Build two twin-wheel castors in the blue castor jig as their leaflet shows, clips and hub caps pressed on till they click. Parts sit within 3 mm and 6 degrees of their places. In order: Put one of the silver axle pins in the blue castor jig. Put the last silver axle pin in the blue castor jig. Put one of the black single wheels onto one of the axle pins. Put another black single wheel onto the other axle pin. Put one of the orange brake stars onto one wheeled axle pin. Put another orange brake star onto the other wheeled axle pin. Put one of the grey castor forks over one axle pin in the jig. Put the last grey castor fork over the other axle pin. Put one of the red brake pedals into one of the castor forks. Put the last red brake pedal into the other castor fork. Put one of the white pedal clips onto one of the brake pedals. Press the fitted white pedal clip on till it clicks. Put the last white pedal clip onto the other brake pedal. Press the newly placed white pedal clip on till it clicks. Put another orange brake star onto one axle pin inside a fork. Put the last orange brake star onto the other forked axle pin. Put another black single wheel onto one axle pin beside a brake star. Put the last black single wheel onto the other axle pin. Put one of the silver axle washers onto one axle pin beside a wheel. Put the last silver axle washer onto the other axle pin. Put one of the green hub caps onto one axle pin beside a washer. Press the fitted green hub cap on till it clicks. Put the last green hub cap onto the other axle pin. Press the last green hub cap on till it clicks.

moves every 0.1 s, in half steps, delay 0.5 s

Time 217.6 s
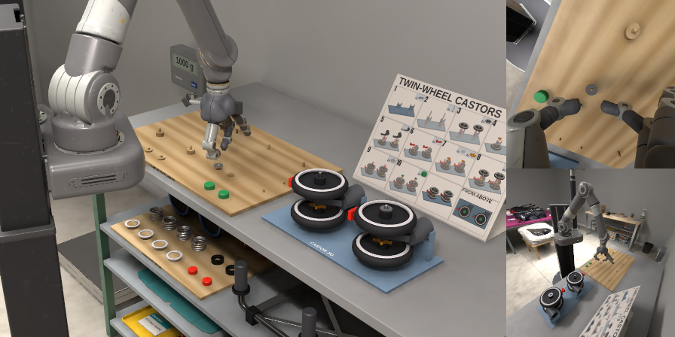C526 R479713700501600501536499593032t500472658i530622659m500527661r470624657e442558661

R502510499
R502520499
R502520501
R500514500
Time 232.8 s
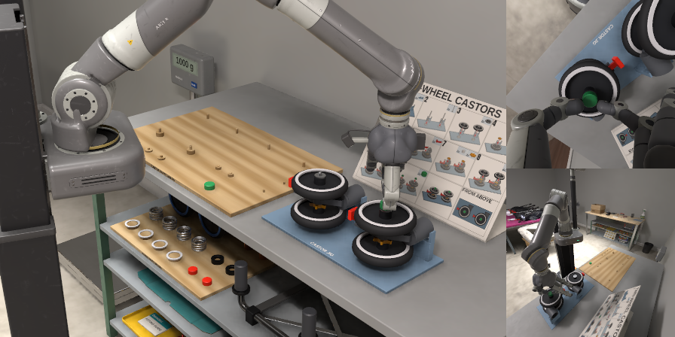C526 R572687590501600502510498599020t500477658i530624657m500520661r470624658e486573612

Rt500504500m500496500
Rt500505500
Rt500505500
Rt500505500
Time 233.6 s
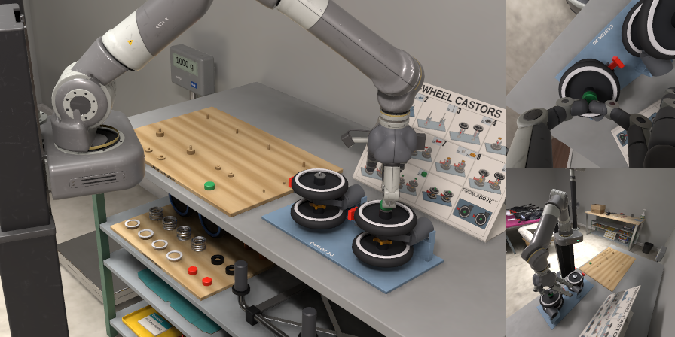C526 R572687590501600502510498599000t500485658i530624658m500507660r470623658e486573612

R500534500t500518490i500495504m500473481r500495504
R499536502t500522486i500492506m500467473r500492506
R497536503t500521487i500492506m500467474r500492506
R496532505i500492506m500468477r500492506
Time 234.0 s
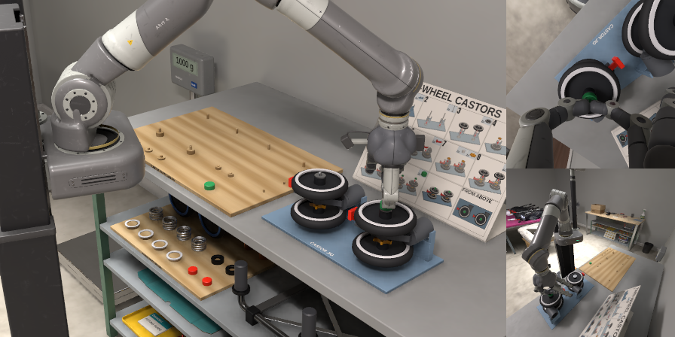C526 R571688590502600502510498599000t500487657i530624658m500507660r470623658e486573612

R498520506i500492505r500492505
R498508506t500520489i500492505r500492505
R499506504i500493504r500493504
Rt500520488i500493504m500468476r500493504
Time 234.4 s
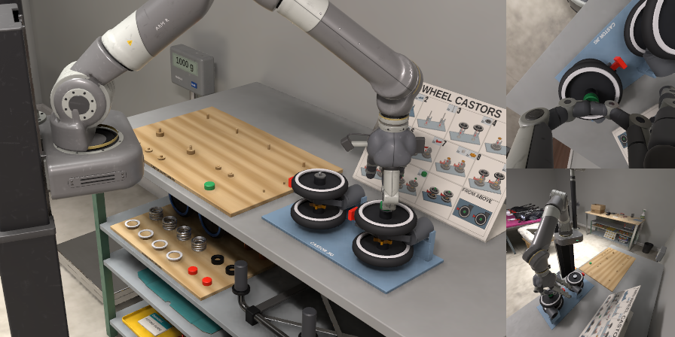C526 R572689590502600501510499599000t500490654i530617663m500506656r470617663e487574612

Ri500494503m500468475r500494503
Ri500495502r500495502
R499506504m500469476
R499498504t500512493i500506497m500479485r500506497
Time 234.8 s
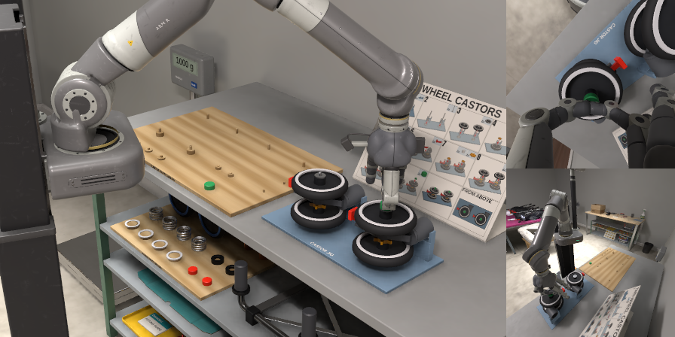C526 R571689590501600501510499599000t500489654i530607670m500505657r470607670e487573612

R499490502t500495500i500518489m500502498r500519489
R500490500t500483504i500523485m500519502r500523485
R500492500t500483504i500516489m500521503r500518486
R500496500t500487503i500511491m500517503r500508494
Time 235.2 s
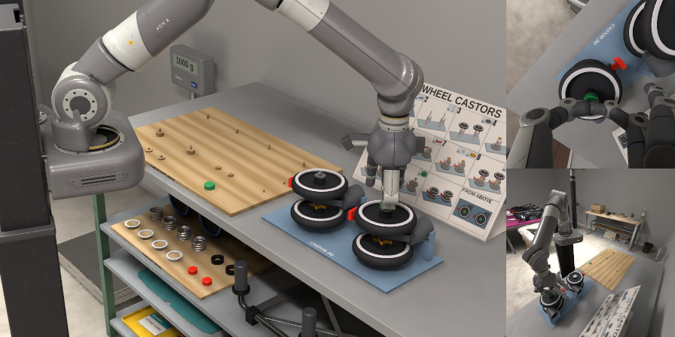C526 R571689590501600501510499599000t500490655i530600674m500505657r470600674e487573612

Rt500493500r500505496
hold
R500504500
R500508500
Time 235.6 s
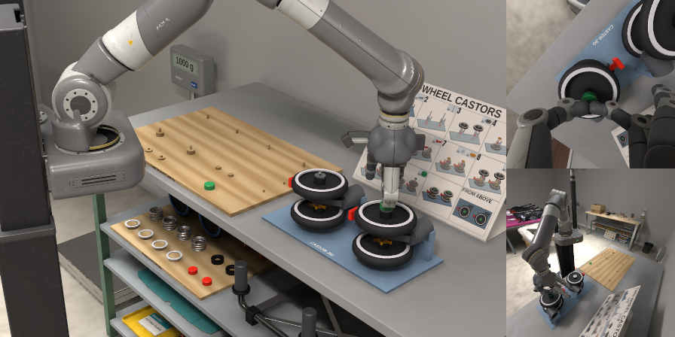C526 R571688590501600501510498599002t500484656i530614665m500510657r470615665e486573612

R500510500r500502498
R500508500
R500508500
hold
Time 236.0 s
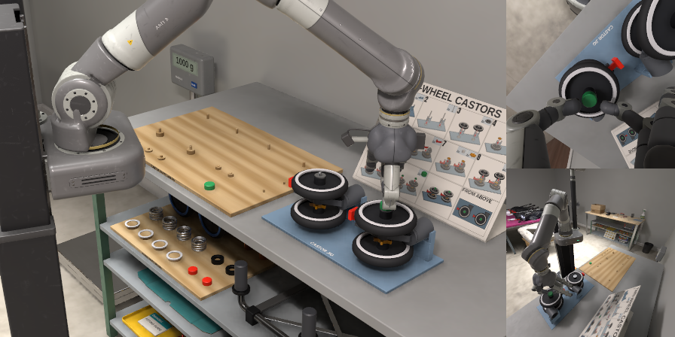C526 R571687590501600502510498599031t500472658i530623659m500526660r470624658e486572612

hold
hold
Rt500506500i500502498m500495500r500502498
hold
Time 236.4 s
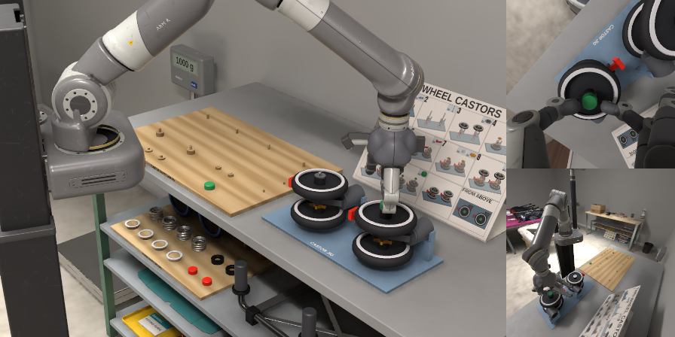C526 R571689590501600502510498599033t500471658i530623659m500527660r470623659e487573612

Rm500495500
Rt500503500m500495500
Rt500502500m500495500
Rt500503500m500495500
Rt500500499i500502498m500498499r500502498
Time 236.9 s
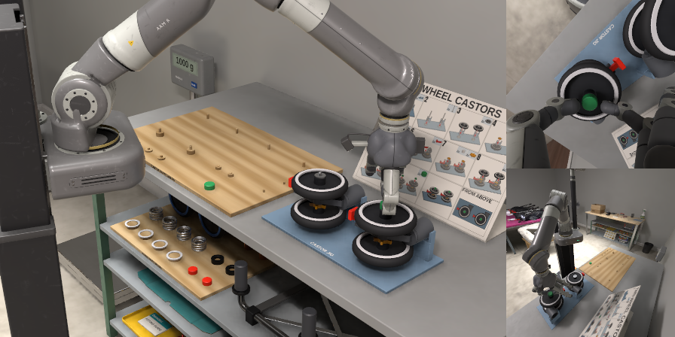C526 R571690590501600502510498599032t500471658i530623659m500526660r470623659e487573612

Rt500501498i500499501m500497497r500499501
R500500500i500497503r500497502
R500494500t500503499i500496503m500496499r500496503
R500492500i500496503r500496503
Ri500496503r500493505
